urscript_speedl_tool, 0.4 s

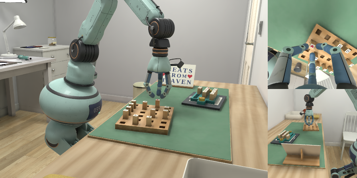R 101 264 979, 0 100 0, -23 0 -97, 25, tips 0 -21 147, 18 10 147, -18 11 147. Base. Camera 345, 1 24 97, 100 -3 0

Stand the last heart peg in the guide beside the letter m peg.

speedl(in_tool([-0.001, 0.001, 0.010, 0.00, 0.00, -0.04]), a=5)
rq_move(209)
set_thumb([0.000, 0.000, 0.000])
set_index([0.000, 0.000, 0.000])
set_middle([0.000, 0.000, 0.000])
set_base([0.000, 0.000, 0.000])
